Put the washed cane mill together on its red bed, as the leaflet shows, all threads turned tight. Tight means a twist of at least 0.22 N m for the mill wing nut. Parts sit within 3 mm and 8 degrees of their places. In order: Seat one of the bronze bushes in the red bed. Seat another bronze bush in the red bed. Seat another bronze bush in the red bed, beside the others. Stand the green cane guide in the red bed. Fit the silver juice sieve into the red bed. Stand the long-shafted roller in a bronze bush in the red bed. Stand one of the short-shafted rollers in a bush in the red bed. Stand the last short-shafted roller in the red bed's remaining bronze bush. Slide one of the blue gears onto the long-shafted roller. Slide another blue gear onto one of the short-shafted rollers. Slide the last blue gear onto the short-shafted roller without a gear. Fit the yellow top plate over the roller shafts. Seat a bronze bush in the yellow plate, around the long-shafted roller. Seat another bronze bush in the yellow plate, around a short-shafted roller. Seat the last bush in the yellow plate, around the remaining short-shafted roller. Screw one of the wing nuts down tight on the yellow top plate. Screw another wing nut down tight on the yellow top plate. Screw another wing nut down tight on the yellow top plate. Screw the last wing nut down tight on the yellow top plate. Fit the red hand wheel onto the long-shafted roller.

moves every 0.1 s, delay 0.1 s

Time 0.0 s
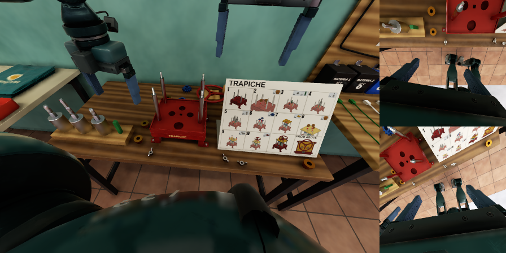C547 R527529323500600500595500468110e580488270 L451557327500600499595500467110e387501288 E519547

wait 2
L500500503502501499500
L500499507504502499500
L500499511506503498500e498500496
L500498515508504497500e496501494
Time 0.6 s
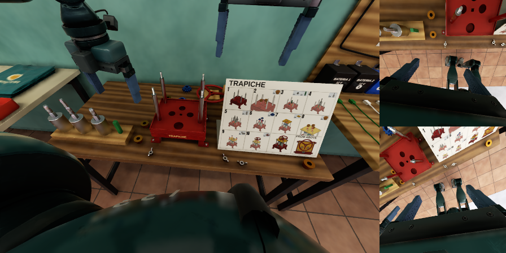C547 R527529323500600500595500468110e580488270 L451556329501600503594500465110e387502288 E520547

L499496519511506496500e494503493
L499494523514507496500e493504492
L499492527517509496500e492506491
L499489530520511496500e492508490
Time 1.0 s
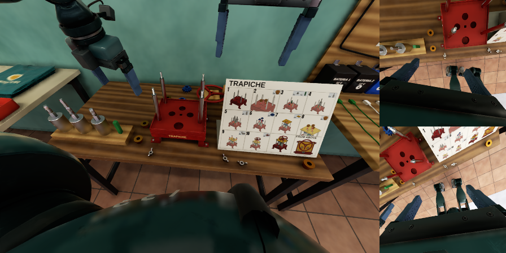C547 R527529323500600500595500468110e580488270 L451555338508598520590502457110e385503285 E520547

L498484533523512497500e491508488
L498480535525514498500e491510489
L499475535527516500500e491511490
L500471534530517502500e490513490
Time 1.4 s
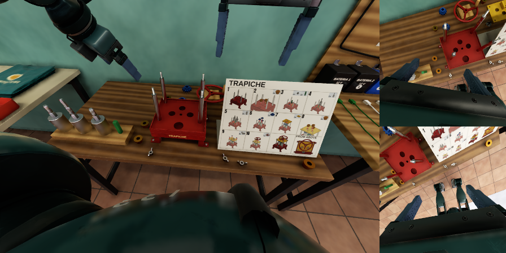C547 R527529323500600500595500468110e580488270 L450547353519585549580516442110e381506280 E519547

L501465532533518504500e490515490
L502460529535519506500e491517491
L504455524537519509500e491518492
L507451518539519511500e492519494
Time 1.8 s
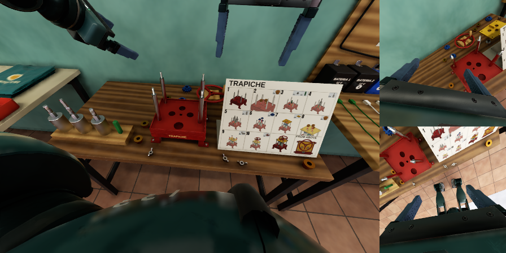C547 R528529323500600500595500468110e580488270 L451532366532555577560551439110e377512276 E519547

L511448510542519513500e493521496
L514445502544519515500e494521498
L517443492546518517500e495521500
L520444482548517518500e496522503
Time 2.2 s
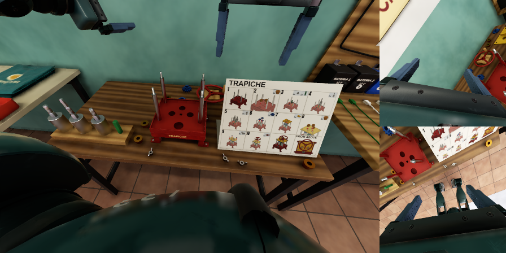C548 R527529323500600500595500468110e580488270 L456509369550510586531591472110e374520274 E519547

L523447472550516519500e498521506
L526452462552516520500e499518507
L527462453553515520500
L528474447553515521500
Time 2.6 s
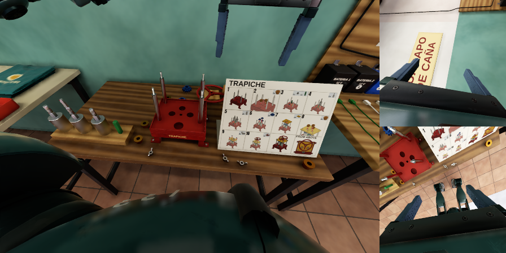C547 R527529323500600500595500468110e580488270 L466487356573470562503591541110e373529276 E520547

L529487443553514522500
L527502442553514523500
L525515444553514523500
L521528449552514524500
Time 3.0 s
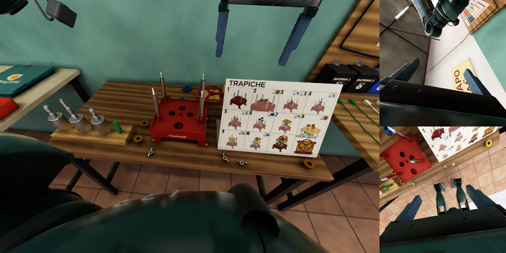C547 R527529323500600500595500468110e580488270 L478484331593467516496534594110e373534280 E519547

L517539456550514525500
L511548465548514525500e508505518
Re501499500 L505552475546515526500e506497514
L498554485544515527500e507493512
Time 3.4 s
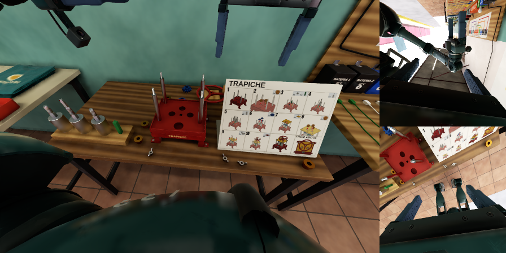C548 R527530323500600500595500468110e580488270 L485501314598503483517464592110e376537287 E519547

L491562492548516532500e508491513
L483563501547516534500e508490513
L477549511537513531500e507490510
L473538516530511529500e507490510
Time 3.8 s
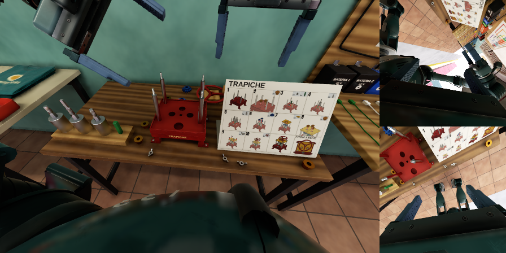C547 R527530323500600500595500468110e580488270 L480524312582554481556434550110e378534291 E519547

L470530519527510529500e506488508
L468523521524509527500e506487506
L467516522521507526500e505488505
L467510521518505525500e504489504
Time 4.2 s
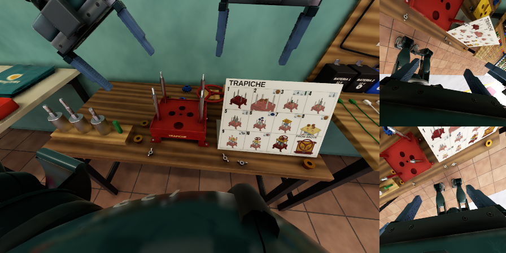C547 R527529323500600500595500468110e580488270 L467536321550587499586451516110e381529295 E519547

L468504518515504523500e504489503
L470500515512503521500e503490502
L473497513510502518500e503490501
L476496511508500515500e502492500
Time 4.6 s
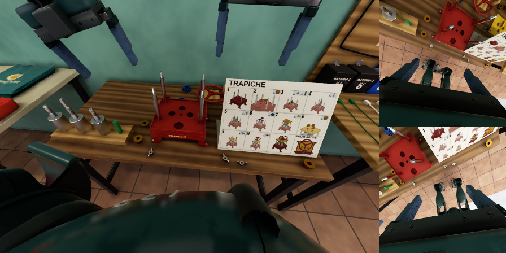C547 R527529323500600500595500468110e580488270 L453537328519597516598480502110e382524296 E519547

L480495508506500513500
L485496506504500510500
L489496504503500507500
L493497502502500504500
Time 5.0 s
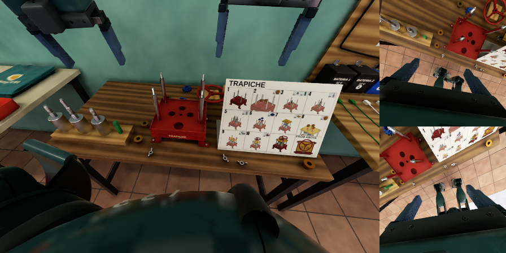C548 R527529323500600500595500468110e580488270 L445536332503597524600497501110e383522296 E519547

L497499501501500502500
hold
hold
hold
R507502496500501500500 L500506504499500500460
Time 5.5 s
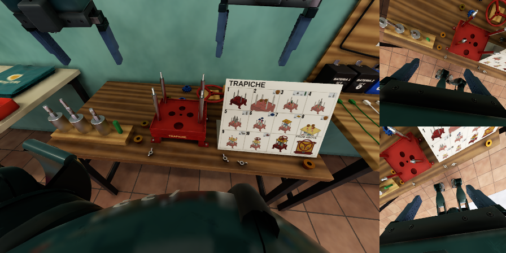C548 R527529323500600500595500468110e580488270 L444535332500597526600500501110e383521296 E519547

R515504491501502499500 L500514510498500500460
R524507485502503498500 L499523517497501500460
R531508480502504498500 L498530522497502501464
R537509476503505498500e535500472 L498536526496502501500
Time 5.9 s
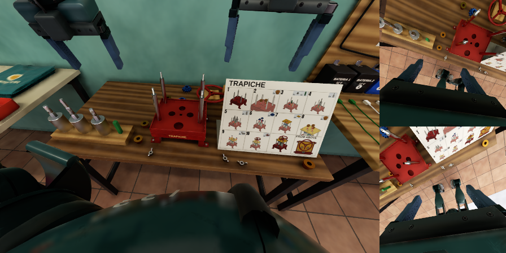C548 R533531319502600502594499465110e586488266 L443541336500597523600500500089e383523297 E519547

R541511474503505498500e537502467 L499540528495501500500e501506503
R542512473503506498500e536506466 L498541529495502500500
R542511474503506498500e534509466 L498540530496502500500
R543511474502506498500e533511465 L499541530495502500500
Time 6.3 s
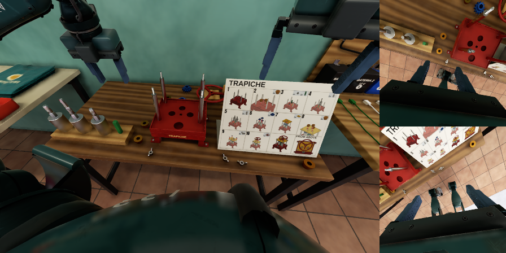C547 R550535309505600507591499458110e602489253 L443557348500599516600501497062e384526298 E519547

R543511473502505498500e531514463 L499541529495502500500
R542512473503505497500 L498541529495502500500
R542512473503506497500 L498542528496502500500
R542511474503506498500 L499543526496502500500
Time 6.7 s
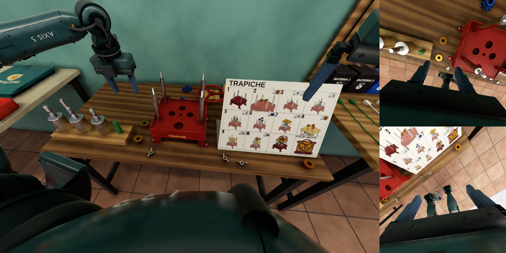C547 R569541297508599511587498450110e616495237 L442576360500600507600500494062e388528304 E519547

R542511474503505498500e522527458 L500545524497501500500
R542511473503505498500e518530458 L500547519498501500500
R541511474503505498500e516535460 L499548515498501500500
R537511476503505498500e512535463 L500546511
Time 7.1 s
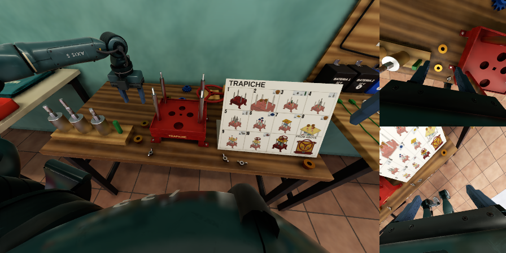C548 R588545286512598516582499443110e626508219 L441595370500600502600500492062e394532311 E519547

R532509480503504498500 L501543507
R524506485502503499500 L500535504500500500500
R517504490501503499500 L500526502
R511503493 L500515501
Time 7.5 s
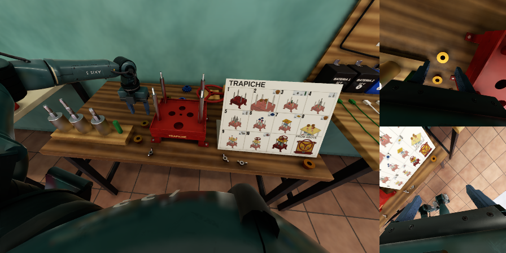C547 R602549277515597520579501438110e630522205 L441614373500600500600500492062e398537315 E519547

R507502495 L501508500
L500503500
R501500500 L500502500
hold
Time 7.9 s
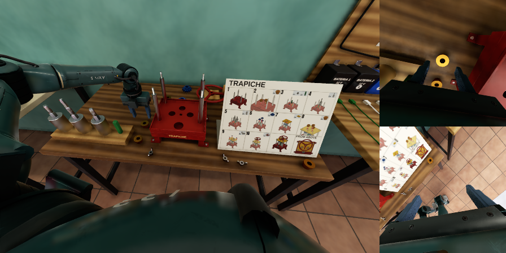C547 R605550275516597520577500437110e630525203 L441618373500600500600500492062e399539316 E519547

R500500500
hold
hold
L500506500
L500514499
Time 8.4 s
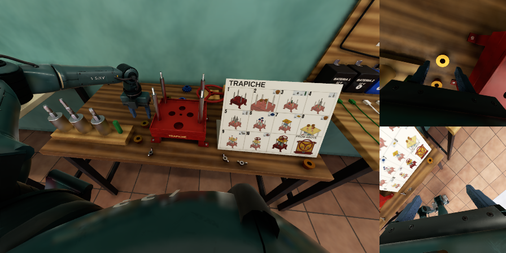C547 R605550275516597520578500437110e630525203 L441619373500600500600500492062e399539316 E519547

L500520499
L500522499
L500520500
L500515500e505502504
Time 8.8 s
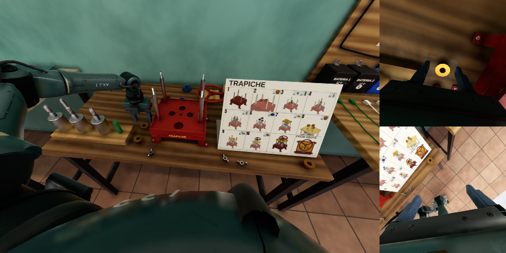C548 R605550275516597520578500437110e630525203 L441627373500600500600500492062e400542317 E519547

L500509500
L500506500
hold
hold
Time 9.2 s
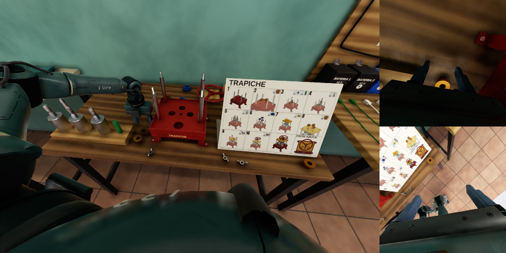C547 R605550275516597520578500437110e630525203 L441631373500600500600500492062e402542318 E519547

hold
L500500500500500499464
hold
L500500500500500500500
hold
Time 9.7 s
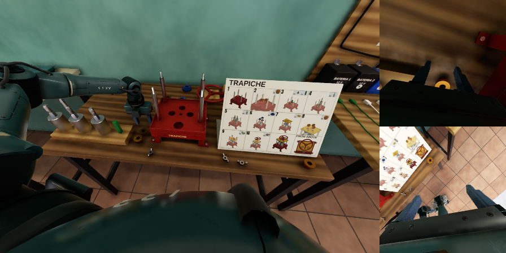C547 R605550275516597520578500437110e630525203 L441631373501600500600499492052e401542318 E519547

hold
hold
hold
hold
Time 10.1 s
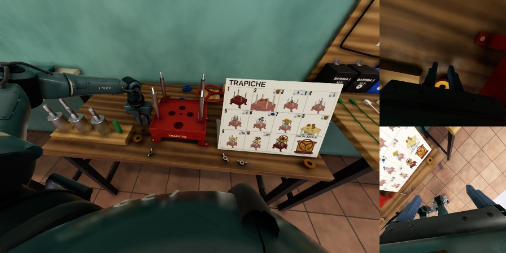C547 R605550275516597520578500437110e630525203 L441631373500600500600500492026e401542318 E519547

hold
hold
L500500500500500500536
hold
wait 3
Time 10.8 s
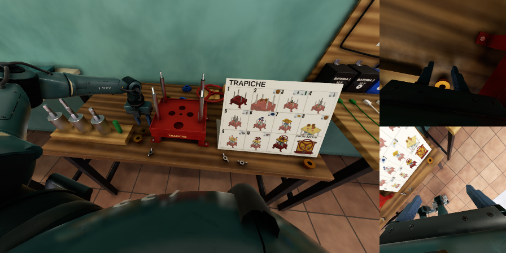C547 R605550275516597520578500437110e630525203 L441631373500600500600500492048e402542318 E519547

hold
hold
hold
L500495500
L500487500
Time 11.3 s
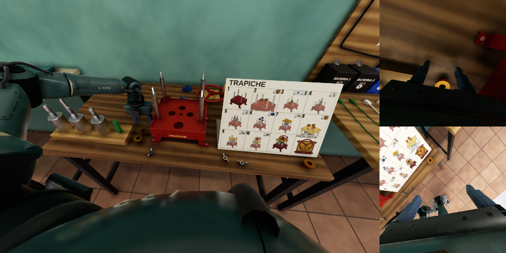C548 R605550275516597520578500437110e630525203 L441631373500600500600500492062e402542318 E519547

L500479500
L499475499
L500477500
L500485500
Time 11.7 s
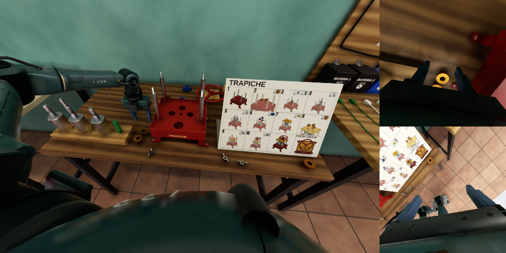C547 R605550275516597520578500437110e630525203 L441621373500600500600500492062e399540316 E519547

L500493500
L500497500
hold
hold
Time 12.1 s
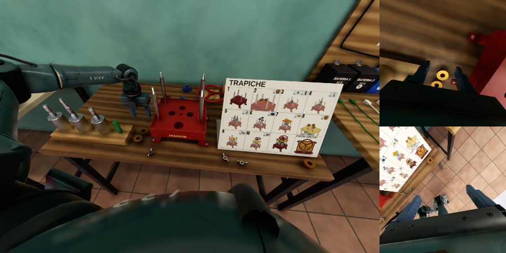C548 R605550275516597520578500437110e630525203 L441618373500600500600500492062e398538316 E519547

hold
L500500500
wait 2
L501498497503502499500
L501496493506505498500
L501493488509508498500
L502492484512510497500
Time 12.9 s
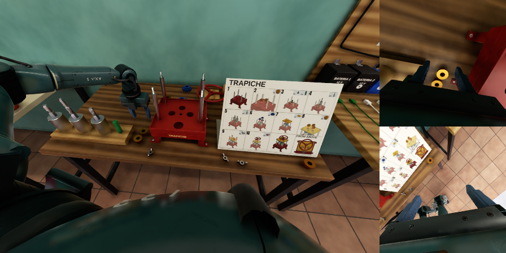C548 R605550275516597520578500437110e630525203 L441617371502600504599499488062e396538313 E519547

L503490482514511496500
L504489482514510497500
L504492485512509498500
L503497488510507498500
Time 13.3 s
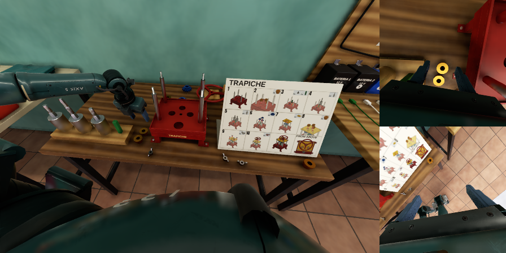C547 R605550275516597520578500437110e630525203 L442613364508597523596498473062e385538302 E519547

L501506493506504499500
L500513497503502500500
L500513499
L500508499
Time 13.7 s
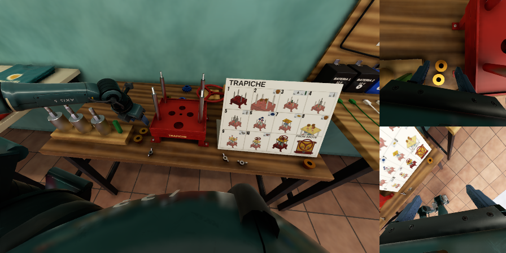C547 R605550275516597520578500437110e630525203 L443615361511594532594500466062e382539297 E520547

L500504500
hold
hold
hold
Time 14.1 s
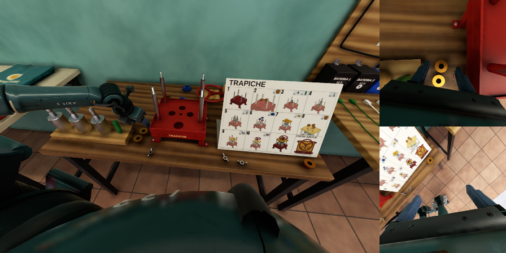C548 R605550275516597520578500437110e630525203 L443617361511594532594500466062e382540298 E519547

hold
L500507500
L500514500
L500520500
L500522501
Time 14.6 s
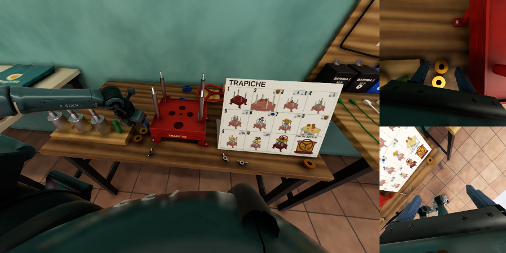C548 R605550275516597520578500437110e630525203 L443621361511594532594500466062e383540299 E519547

L500519501e505501507
L500514500e504501505
L500510500e503501504
L500507500
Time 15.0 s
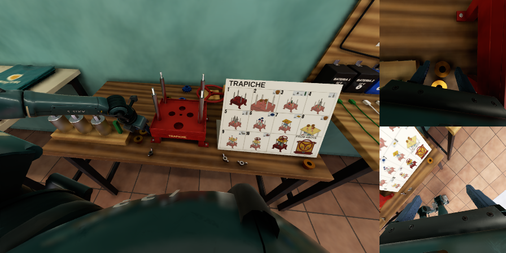C547 R605550275516597520578500437110e630525203 L443629361511594532594500466062e385542301 E519547

hold
hold
L500500500500500500464
hold
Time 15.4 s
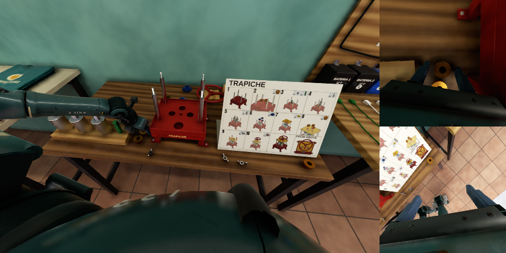C547 R605550275516597520578500437110e630525203 L443630361511594532594500466061e385542302 E519547

hold
hold
hold
hold
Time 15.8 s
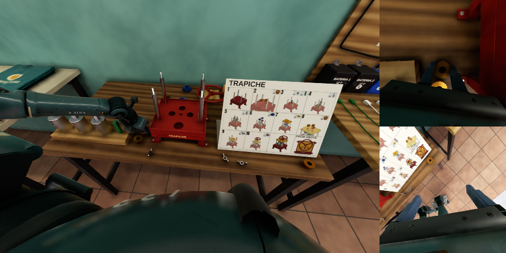C547 R605550275516597520578500437110e630525203 L443630361511594532594500466036e385542302 E519547

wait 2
L500491500
L500481500
L500468500
L500458499
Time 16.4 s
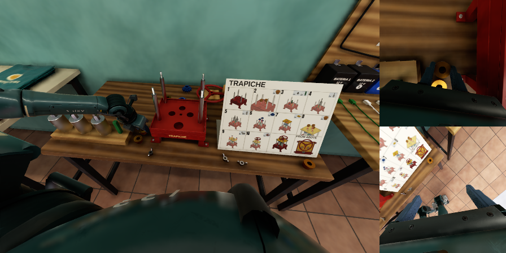C548 R605550275516597520578500437110e630525203 L443627361511594532594500466036e384541301 E519547

L500451499
L500448500
L500446500
L500446500
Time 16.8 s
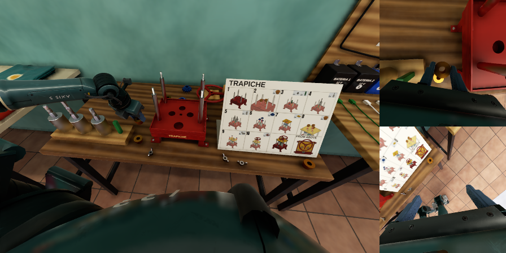C548 R605550275516597520578500437110e630525203 L443607361512594532594500466036e381538295 E519547

L500446499
L500446500
L500447500
L501448501e504488505
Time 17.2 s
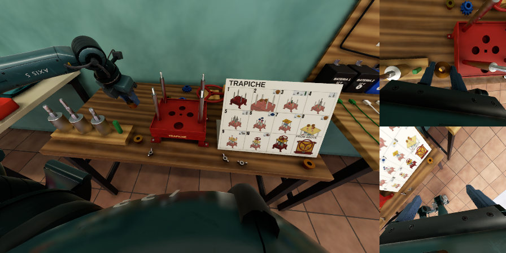C548 R605550275516597520578500437110e630525203 L443583361512594532594500466036e380536294 E519547

L506453502e507484509
L513460505500498500500
L524474509500496500500
L535485514500494500500
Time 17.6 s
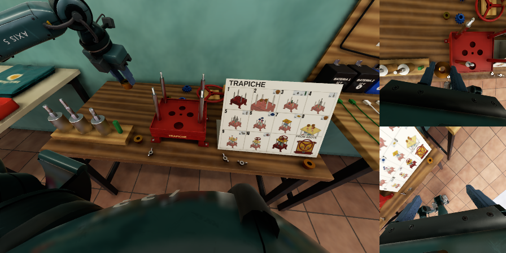C547 R605550275516597520577500437110e630525203 L446563362511594532594500467036e383529298 E520547

L542495517500493500500
L547500519500493499500
L549502519500492499500
L549502519500492500500
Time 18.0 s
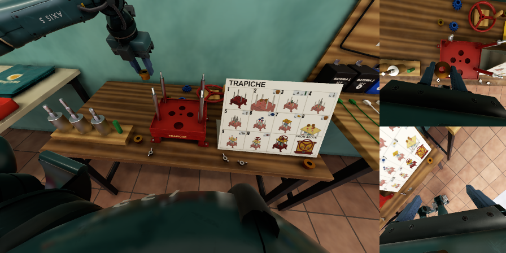C548 R605550275516597520577500437110e630525203 L463559369508594533597500476036e396522311 E519547

L547503518501493500500
L542507517501494500500
L533518514501495499500
L525531510500496499500e522506511
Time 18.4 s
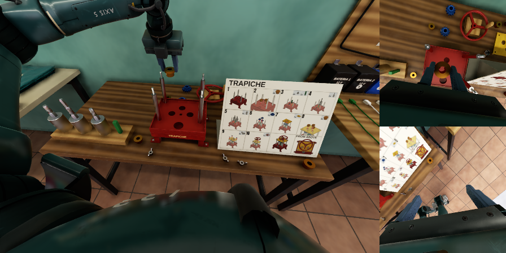C548 R605550275516597520578500437110e630525203 L483561376504594534599501487036e414518322 E519547

L513541506
L504546502501499500500
L499549500
L499547500
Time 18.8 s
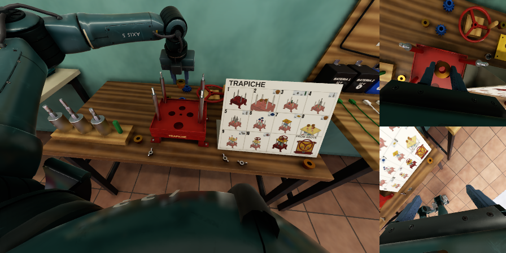C548 R605550275516597520578500437110e630525203 L490578379503594534600500491036e421524326 E519547

L500540500
L500530500
L500518500
L500510500
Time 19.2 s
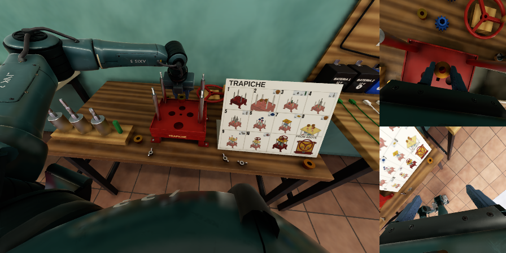C548 R605550275516597520578500437110e630525203 L490595379503594534600500491036e421531328 E519547

L500504500
hold
L500500500
hold
hold
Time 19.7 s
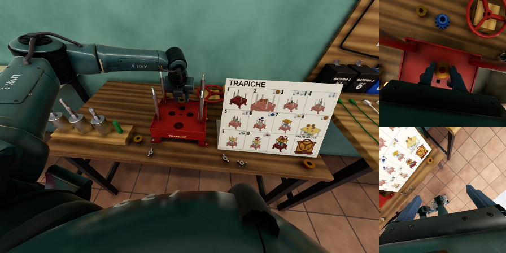C548 R605550275516597520578500437110e630525203 L490598379503594535600500491036e421532328 E519547

hold
L500505499
L500510499499500500500
L500512500
L500511500
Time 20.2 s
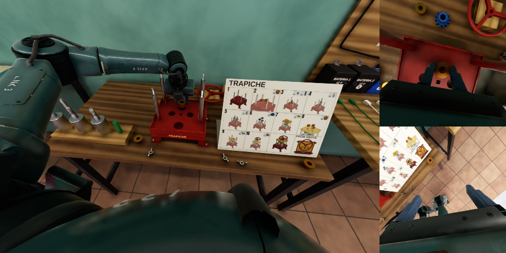C548 R605550275516597520578500437110e630525203 L490601379503594534600500491036e422533328 E519547

L501509499
L500506500
L500503500
hold
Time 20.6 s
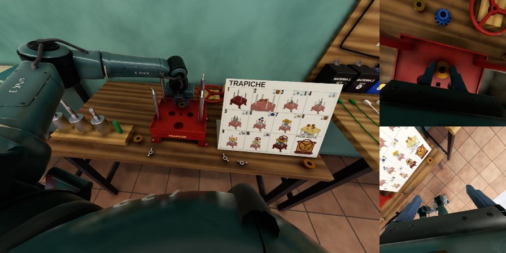C548 R605550275516597520578500437110e630525203 L490605379503594534600500491036e422535328 E519547

hold
L500503500
L500506500
L500507500
L500506500500500500513
